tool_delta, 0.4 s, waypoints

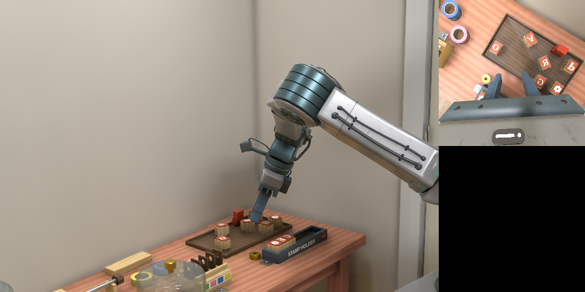R 68 602 1637, -39 92 5, 12 0 99, 41. Camera 686, -1 25 97, 100 3 0

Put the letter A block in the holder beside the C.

R534519515479499547500
